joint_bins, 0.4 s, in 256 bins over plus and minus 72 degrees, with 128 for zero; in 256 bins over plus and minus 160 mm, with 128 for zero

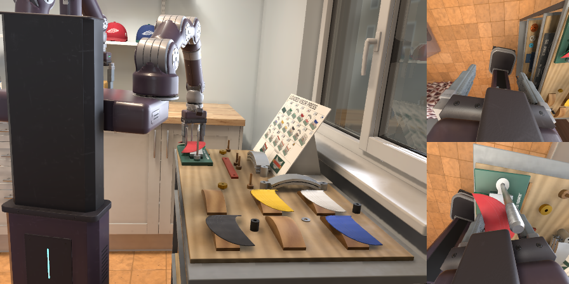R joints 4 60 13 73 0 34 -37, 539 -220 76, 0 0 -100, 56 -83 0, 65. L joints -10 9 19 110 0 41 10, 393 130 290, 0 0 -100, 0 -100 0, 94. Torso joints 853. Base. Camera -1018 -489 455, 96 11 -24, 13 -99 6

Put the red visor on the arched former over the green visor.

128 128 128 128 128 128 128 212 128 128 128 128 128 128 128 255 128 128 128 128
